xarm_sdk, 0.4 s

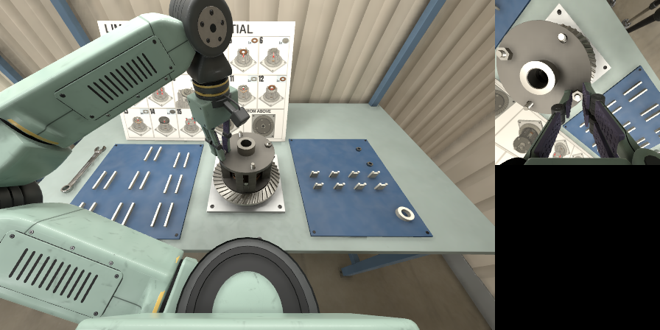R 535 65 164, 0 0 -100, -73 69 0, 16. Base. Head 0 50. Camera 233 0 459, 64 0 -77, 0 -100 0
arm.set_servo_cartesian([534.7, 64.7, 163.5, -179.8, 0.0, -133.5])
arm.set_gripper_position(116)
base.move(0.0, 0.0, 0.0)
head.move(0.0, 50.0)

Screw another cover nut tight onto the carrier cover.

arm.set_servo_cartesian([534.7, 65.8, 163.5, -180.3, 0.1, -186.2])
arm.set_gripper_position(70)
